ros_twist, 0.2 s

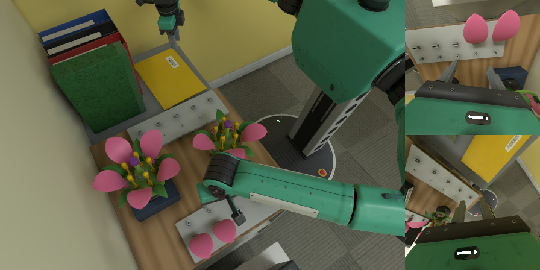R 517 -340 1087, -8 4 -100, -63 -77 2, 34. L 662 189 974, 0 0 -100, 97 -26 0, 73. Base. Camera 799 349 1716, -24 -43 -87, -87 50 -1

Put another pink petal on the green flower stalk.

right_twist: {linear: {x: 0.000, y: 0.000, z: 0.000}, angular: {x: 0.00, y: 0.00, z: 0.00}}
right_gripper: {position: 0.034}
left_twist: {linear: {x: 0.054, y: 0.133, z: -0.124}, angular: {x: -0.01, y: 0.00, z: 0.89}}
left_gripper: {position: 0.073}
cmd_vel: {linear: {x: 0.000, y: 0.000}, angular: {z: 0.00}}
